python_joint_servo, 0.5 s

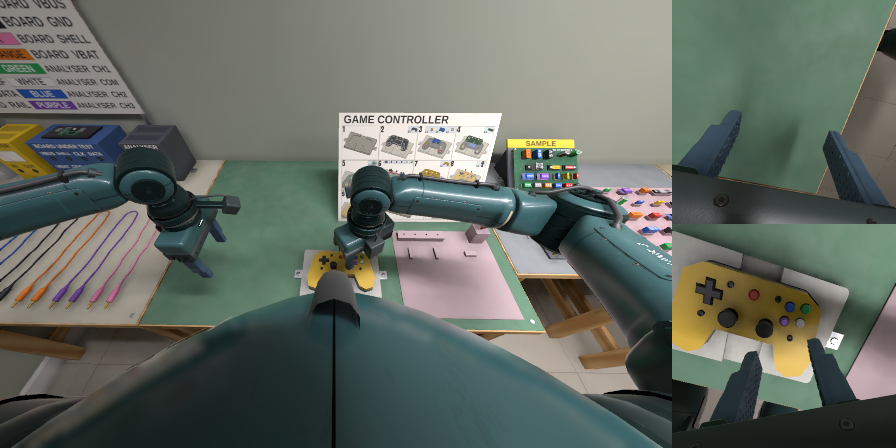R joints 66 27 -83 113 69 -95 55, 362 -56 86, 0 0 -100, 49 -87 0, 42. L joints 74 67 -84 128 80 -87 -31, 349 256 128, 0 0 -100, -100 2 0, 74. Torso joints 419. Base. Head 0 52. Camera 105 0 536, 62 0 -78, -1 -100 0
right.servo_j([1.151, 0.472, -1.440, 1.977, 1.199, -1.652, 0.957])
right.gripper.move(0.042)
left.servo_j([1.294, 1.173, -1.460, 2.230, 1.395, -1.519, -0.533])
left.gripper.move(0.074)
torso.move(0.419)
base.move(0.000, 0.000, 0.000)
head.move(-0.006, 0.900)

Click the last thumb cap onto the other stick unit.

right.servo_j([1.187, 0.687, -1.400, 2.173, 1.287, -1.669, 0.939])
right.gripper.move(0.076)
left.servo_j([1.295, 1.174, -1.459, 2.231, 1.396, -1.521, -0.533])
